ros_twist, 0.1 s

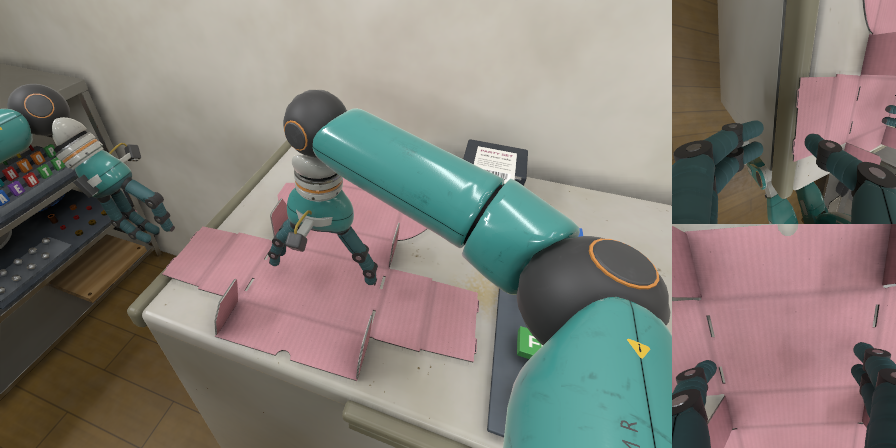R 551 -15 833, 0 0 -100, 0 100 0, 126, tips 0 -76 144, 12 75 146, -12 75 146. L 549 291 821, 0 -54 -84, 1 -84 54, 40, tips 0 29 145, 12 -28 147, -12 -28 146. Base. Camera 193 -158 1269, 70 24 -68, 32 -95 0

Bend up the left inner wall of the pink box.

right_twist: {linear: {x: 0.001, y: -0.006, z: -0.059}, angular: {x: 0.00, y: 0.00, z: 0.00}}
right_gripper: {position: 0.126}
right_thumb: {thumb_x: 0.000, thumb_y: -0.045, thumb_z: -0.002}
right_index: {index_x: 0.000, index_y: 0.024, index_z: -0.007}
right_middle: {middle_x: 0.000, middle_y: 0.024, middle_z: -0.007}
left_twist: {linear: {x: 0.000, y: 0.000, z: 0.000}, angular: {x: 0.00, y: 0.00, z: 0.00}}
left_gripper: {position: 0.040}
left_thumb: {thumb_x: 0.000, thumb_y: 0.000, thumb_z: 0.000}
left_index: {index_x: 0.000, index_y: 0.000, index_z: 0.000}
left_middle: {middle_x: 0.000, middle_y: 0.000, middle_z: 0.000}
cmd_vel: {linear: {x: 0.000, y: 0.000}, angular: {z: 0.00}}
